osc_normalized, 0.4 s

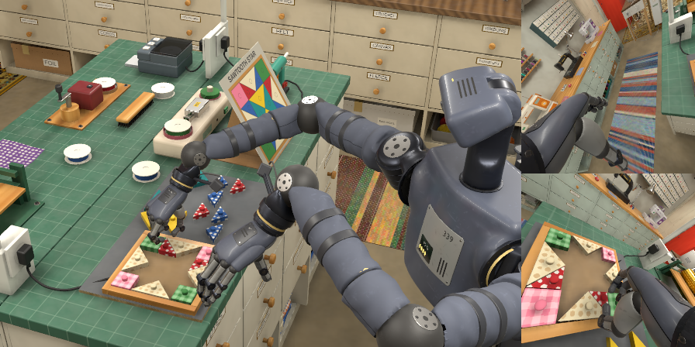R 550 -489 908, 3 0 -100, 92 38 3, 11, tips 17 28 107, 17 66 108, 6 43 68, -10 41 58, -22 40 53. L 537 -7 1171, 0 0 -100, -100 0 0, 96, tips 15 12 123, 21 -106 124, 4 -106 125, -13 -107 122, -28 -104 102. Camera 851 926 2064, -30 -78 -56, -94 35 1

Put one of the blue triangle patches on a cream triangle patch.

[-0.533, -0.128, 0.017, -0.018, 0.031, 0.554, 0.76, 0.000, 0.000, 0.000, 0.000, 0.000, 0.000, 0.000, -0.002, 0.019, 0.001, -0.003, 0.020, -0.001, -0.001, 0.016, 0.000, 0.000, 0.000, 0.000, 0.000, 0.000, -1.00, 0.000, 0.000, 0.000, 0.000, 0.000, 0.000, 0.000, 0.000, 0.000, 0.000, 0.000, 0.000, 0.000, 0.000, 0.000]
